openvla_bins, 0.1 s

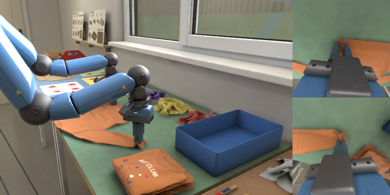R -27 145 820, -1 95 31, 95 10 -28, 4. L -177 25 1234, 0 95 31, 54 26 -80, 18. Base. Camera 1209, 0 -95 -32

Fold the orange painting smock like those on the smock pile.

128 128 128 128 128 128 4 129 129 127 128 128 128 29 128 128 128
